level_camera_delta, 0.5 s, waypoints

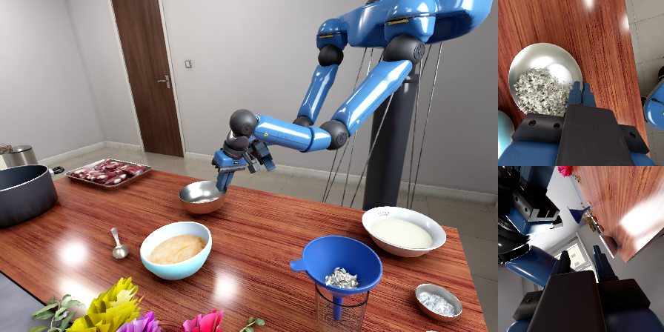R 42 294 777, 21 6 -98, 36 92 14, 45. L -107 358 739, -37 92 17, 77 20 61, 6. Camera 422, -2 37 93, 100 6 0

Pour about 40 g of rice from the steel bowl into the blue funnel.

R500500500 L500513499500500500524
